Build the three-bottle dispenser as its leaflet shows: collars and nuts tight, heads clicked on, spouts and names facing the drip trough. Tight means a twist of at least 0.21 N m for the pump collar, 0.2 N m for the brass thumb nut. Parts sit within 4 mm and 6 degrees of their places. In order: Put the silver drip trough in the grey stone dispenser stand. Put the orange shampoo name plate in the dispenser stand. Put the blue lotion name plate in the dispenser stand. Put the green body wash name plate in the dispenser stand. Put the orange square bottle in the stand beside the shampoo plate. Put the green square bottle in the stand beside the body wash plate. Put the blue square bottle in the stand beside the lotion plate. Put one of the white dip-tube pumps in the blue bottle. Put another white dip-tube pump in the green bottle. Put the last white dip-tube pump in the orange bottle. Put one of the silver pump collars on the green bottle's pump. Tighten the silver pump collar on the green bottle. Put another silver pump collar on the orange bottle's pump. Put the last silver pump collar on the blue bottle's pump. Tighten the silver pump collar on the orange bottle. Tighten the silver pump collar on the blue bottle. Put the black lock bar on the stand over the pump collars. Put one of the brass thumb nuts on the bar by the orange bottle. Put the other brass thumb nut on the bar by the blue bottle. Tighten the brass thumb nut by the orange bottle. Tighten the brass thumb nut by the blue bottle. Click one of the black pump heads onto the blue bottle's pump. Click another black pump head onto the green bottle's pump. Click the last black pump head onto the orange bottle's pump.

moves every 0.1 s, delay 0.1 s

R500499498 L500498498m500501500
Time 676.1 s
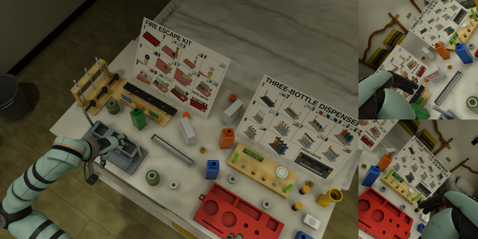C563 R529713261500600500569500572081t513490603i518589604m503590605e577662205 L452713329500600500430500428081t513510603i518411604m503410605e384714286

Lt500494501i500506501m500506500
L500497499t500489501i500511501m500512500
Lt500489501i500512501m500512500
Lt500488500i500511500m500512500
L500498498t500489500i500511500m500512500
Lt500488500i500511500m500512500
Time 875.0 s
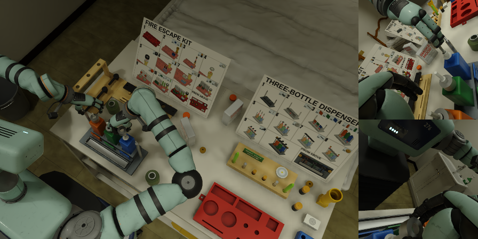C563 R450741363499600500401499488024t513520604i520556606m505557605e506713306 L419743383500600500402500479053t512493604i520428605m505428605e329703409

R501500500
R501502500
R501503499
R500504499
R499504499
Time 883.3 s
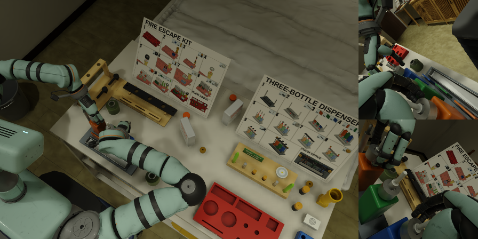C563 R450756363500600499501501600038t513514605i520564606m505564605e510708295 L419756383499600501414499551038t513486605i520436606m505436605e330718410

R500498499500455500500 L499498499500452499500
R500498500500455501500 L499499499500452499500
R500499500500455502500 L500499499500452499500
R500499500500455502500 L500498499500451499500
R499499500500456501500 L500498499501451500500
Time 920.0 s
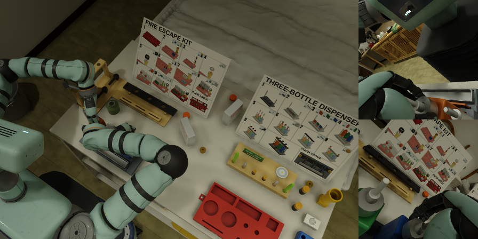C563 R450758363500600500575500567023t508521604i521555605m506559605e494688315 L419758383500600500479500598022t520478604i519442606m503445605e345718411

Rt511529488i497490496m499485493 L499498498500505500500t490471488i499518494
R500499498500502500500
Rt512529488
Lt488471487
R500498499500500500500t510522493i499491498m498488496 Lt493477492i498513496m501509496
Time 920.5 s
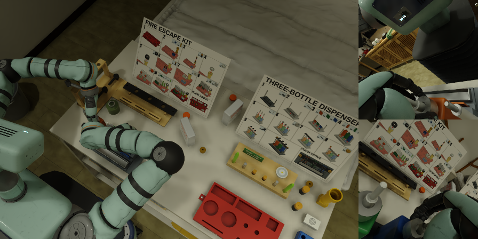C563 R450758363500600500578500563023t508522604i520555604m507560605e493687316 L419758383500600500484500599022t520478604i521442606m503445605e346718411

R500498499500495500500t503507499i499497500m499495499 L499499498501496500500t496492498i499504499m501503499
R500498498500489500500t499499500i500501500m500501500 L499499498501490500500t500501500i500499500m500499500
R500499498500487500500t499499500e514515492 L499498498500487501500i500499500m500499500
R500499499500487500500t499499500i500502500m501502500 L500498499500487500500t501501500i500498500m500498500
R500499499500487500500t500498500i500502500m500502500 L500499500500487500500t500502500i500498500m500498500
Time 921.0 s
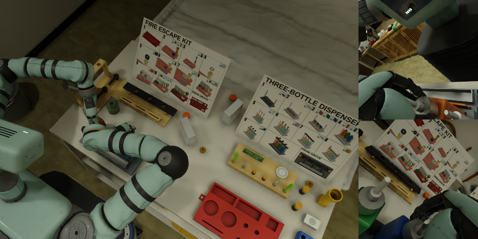C563 R450758363500600500568500573027t508520604i520557605m506561605e497690313 L419758383500600500471500596026t520480605i521440606m503443605e343718411

R500499499500487500500t501494500i500506500m500505500 L500499500500487500500t499506500i500494500m500494500
R500499499500484500500t503494500 L500499499500483500500t496507500m501493500e488496499
R500498499500480500500t503496500m499502500 L499498499500480500500t495504500i499497500m502495500
R500498499501482501500t503499500m499499500 L499498499500482499500t495501500i499500500
R499499498501487501500 L500499499500487499500
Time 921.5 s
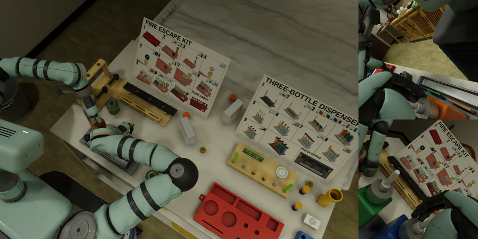C563 R450758363501600499540500592038t511514604i520563605m506566605e505698304 L419758383500600501440499580039t516486605i521435606m504436605e335716411

R499499499500493500500i500501500 L500499499499493500500t498499500m501500500
hold
Rt501500500 Lt499500500
hold
hold
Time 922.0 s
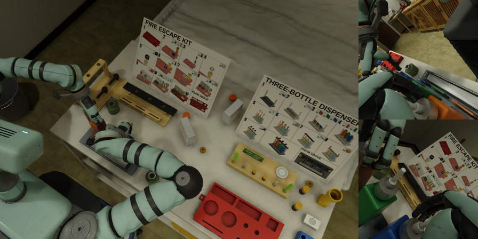C563 R450758363500600500532500595038t512514604i520564605m506564605e506700303 L419758383500600500433500574038t513486605i520435606m505436605e333716411

hold
R500499499t500505500i500496500m500495500 L500498499501500500500t499495500i500506500m500505500
hold
Lt500495500i500506500m500505500
Rt500504500i500497500m500495500 L499499499t500495500i500507500m500505500
Ri500497500 Lt501500500i500502500m500505500
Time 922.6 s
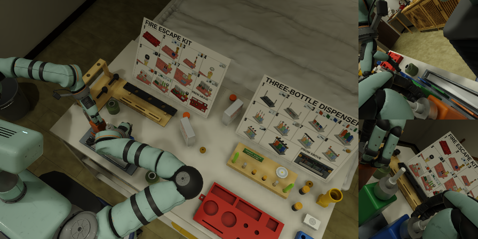C563 R450758363500600500532500595029t513518604i520560605m506559605e506700303 L419758383500600500433500574028t512482605i520441606m505441605e333716411

Rt500499500m500498500 Lt500498500i500502500m500501500
R500499499500503500500i500497501m500501500 L500499499500503500500t501486497i499506498m500504498
R500499499500506500500t501511498i499497500m500495499 L500499499500506500500t502474492i498512496m500509496
R499498499500509500500t502524493i499492498m499490496 L499499499500509500500t503468487i498516494m499513494
R499498499500511500500t503525493i498491497m499488496 L499498499500511500500
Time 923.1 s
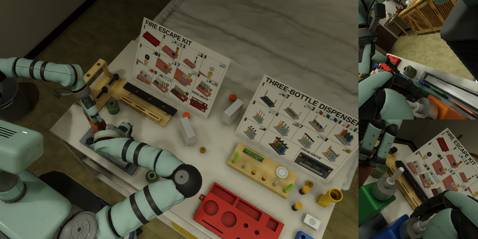C563 R451759363500600500538500593026t512519604i520558606m506558605e505699304 L419758383500600500438500579025t512480604i520443606m505443605e334716411

R499498499500512500500t502521494m499489496 L500498499500512500500t504470488i498518494m499514494
R500498499501512500500t504522493i498489497m500487495 L500498498500513500500t503471488
R500498499501512500500t506526491i499488496m500486494 L499498498500512500500
R500498499500513499500t507529490i499487496m500484494 L499498498501512500500
R499498499500513499500t508530489i498487496 L500498499501512500500t499471488m501513495
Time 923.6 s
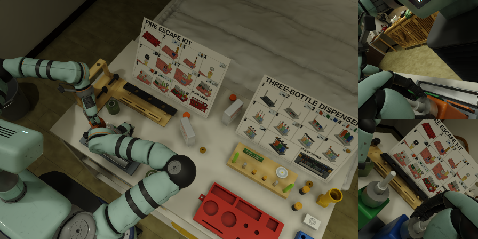C563 R451759363500600500558500582024t508521604i520557605m506557605e501695309 L419758383500600500458500591023t517479604i521442605m504444604e339718411

R499498498500512500500t510530488m498484493 L500498499500512500500
R500498498500512500500m498483493 L499498498500513500500t495471488
R500498499500513500500 L499499498500513500500
R499498499500511500500t514529488 L499499498500510501500
R500498498500508500500 L499499498501508501500t491470488m501510496
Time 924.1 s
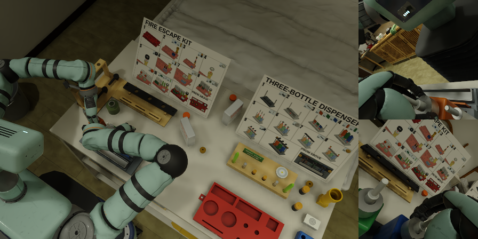C563 R450759363500600500576500565023t505522603i520556605m507558606e494688315 L419758383500600500480500598022t521479604i521442606m504446604e345719411

R500498498t516530488m497482492
hold
Rt518530488 L498499499t489470488
hold
Ri497486495m500485493 L498499499500502500500t488470488
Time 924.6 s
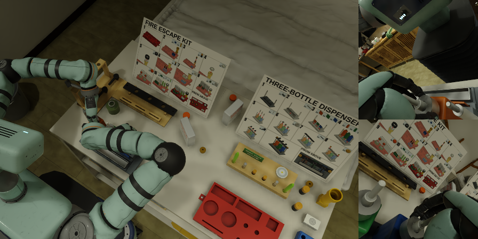C563 R451758363500600500577500563023t507521604i521557605m504556605e494688315 L419758383500600500483500599022t521479604i521442606m504446604e346718411

hold
R499498500500498500500t509516496i498493498m500492497 L498499499500498500500t493484496i498510498m501505498
R498498500500493500500t499500500i500499500m499500500 L498499499500492500500t501500500i500501500m500501500
R498498499500489500500t499499500i500501500m500501500e511513494 L498499498500489501500t501501500i500499500m500499500
R499499499500487500500t500499500i500501500m500502500 L498499499500488500500t501501500i500498500m500498500e491497501
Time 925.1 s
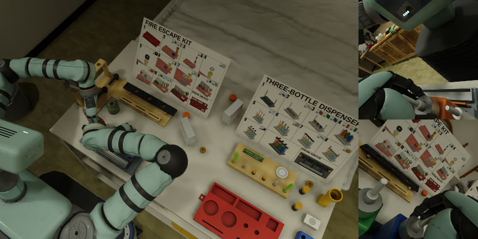C563 R450758363500600500572500569025t508520604i521558605m504557605e495689314 L419758383500600500476500597025t520481605i521441606m504446605e345719411

R500499499500490500500t500499500i500502500m500502500 L499499500500490500500t500501500i500498500m500497500
Rt500498500i500503500m500503500 L500498499500495500500t500502500i500497500m500497500
Rt502493500i499507500m500507500 Lt497506499i500494499m500492500
Rt503495500i499506500m501506500 L499499499t495504500i499496500
Rt504497500i499503500m501504500 Lt494502500i499498500m501495501
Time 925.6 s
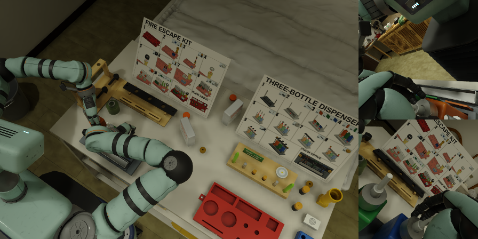C563 R450758363500600500564500577035t508516604i521563605m504562605e499693311 L419758383500600500464500593035t519485604i521436605m504440605e341717411

Rm501501500
Rt502501500i500499500 Lt497500500
Lt498500500
R500493499t501496500i500504500m500504500 L500492499t499501500i500499500m500498500
R499482499 L499481499
R499471499 L499471499
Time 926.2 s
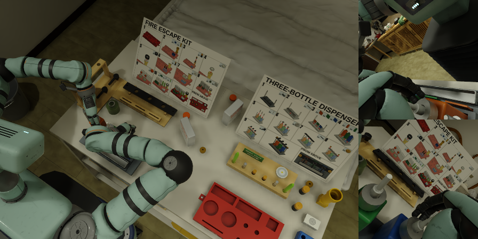C563 R451757363500600500564500577039t512514604i520565605m505565605e499692311 L419757383500600500465500593038t513486605i520435606m505436606e341717411

R500462499 L499462498
R501463504 L497463501499495500500
R504473513500499500500 L494473507498485499500
R507487527500497500500 L487480516497476498500
R511502541500497500500 L479480526496470497500
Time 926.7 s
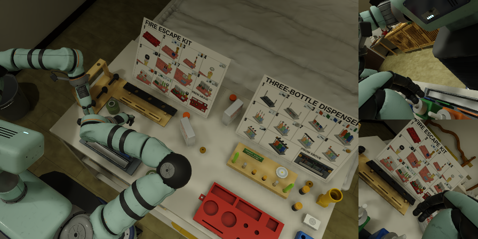C563 R452740368500600500563500578046t512510604i520569605m505568605e497684307 L417740385501600498450502587040t513487605i520434606m505434606e333707410

R513513549500498499500 L473480533496468496500
R514521551501498499500e497536527 L469482538496467496500e448489483
R515526550502497500500 L467485540497467496500e449489479
R515530549 L467488539498467495500e454491476
R515533548502498499500 L470492534499468495500
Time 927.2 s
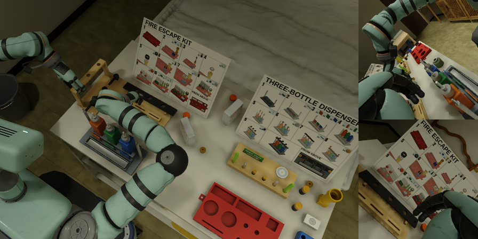C563 R459750395499600499559501581046t512510604i520569605m505568605e494702321 L401730406512599495409513540040t513487605i520434606m505434606e304701400

R514536546501498499500 L475496529499468495500
R514538544502498500500 L482499521499472496500
R513539540502497500500 L490501511500479497500
R510537531502497499500 L496502504501487498500
R507532519502498499500 L499500500501494499500
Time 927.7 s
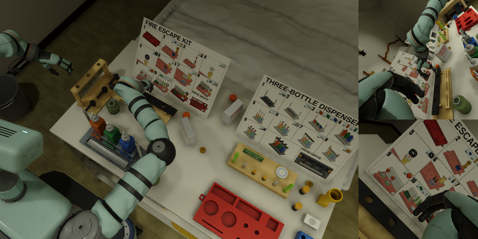C563 R467771420499600498555502583046t512510604i520569605m505568605e484720333 L391730419520598502403520491040t513487605i520434606m505434606e292698390

R503522509
R501510502
L500498498
hold
hold
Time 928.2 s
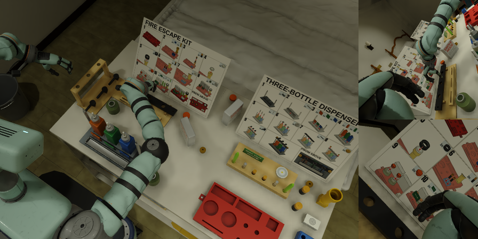C563 R468779424500600499554501584046t512510604i520569605m505568605e481724334 L391730419521598503403521488040t513487605i520434606m505434606e292698389

hold
hold
hold
L501499498
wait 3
R500506500t500499500i500501500m500501500
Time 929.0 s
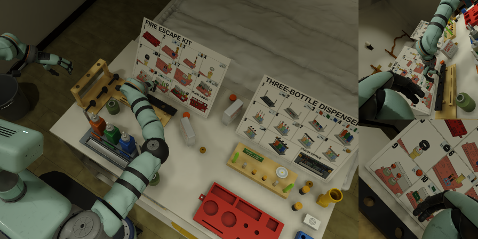C563 R468779424500600499554500584046t512510604i520569605m505568605e482724334 L391731419521598503403521488040t513487605i520434606m505434606e292698389

R501514502
R501516502
R500516500501500500500
R501512499
R500508498
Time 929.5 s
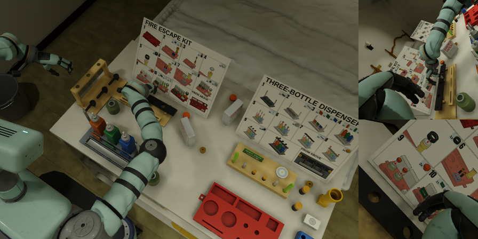C563 R468787425500600500554500584047t512510604i520569605m505569605e479729335 L391731419521598503403521488040t513487605i520434606m505434606e292698389

R500504498
hold
hold
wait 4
R500497497
hold
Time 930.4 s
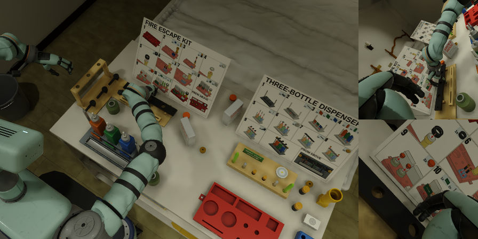C563 R468789425500600500554500584047t512510604i520569605m505569605e479730335 L391731419521598503403521488040t513487605i520434606m505434606e292698389

hold
R500499499
Rt500504500i500497500m500497500
Rt500506500i500495500m500495500
Ri500495500m500495500
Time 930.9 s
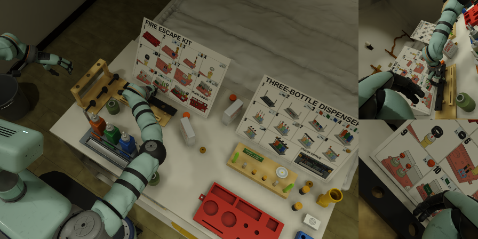C563 R468789425500600500554500584045t512511604i520568605m505568605e479730335 L391731419521598503403521488040t513487605i520434606m505434606e292698389

Rt500504500i500495500m500495500
Rt500504500i500495500m500495500
Ri500495500m500495500
Rt500499500i500495500m500495500
Rt501505499i500498499m500498499
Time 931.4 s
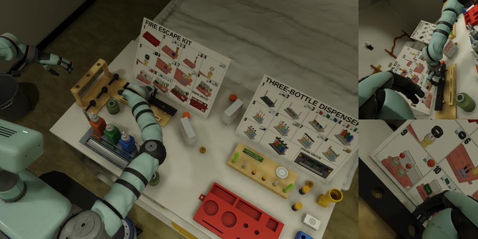C563 R468789425500600500554500584034t512515604i520562605m505561605e479730335 L391731419521598503403521488040t513487605i520434606m505434606e292698389

Rt501516497i499494499m500494498
Rt502527493i499491498m500491496
Rt502527492i498489497m500489496
Rt502527492i498486497m499486496
hold
R500497498
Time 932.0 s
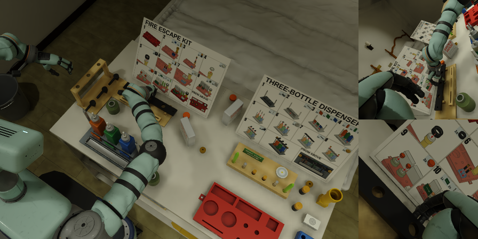C563 R468789425500600500554500584030t512518604i520561605m505561605e479730335 L391731419521598503403521488040t513487605i520434606m505434606e292698389

R500488498m500486495e499492501
R499477496e503486500
R494466489e509481496
R489458481e514476493 L500498498
R484455473
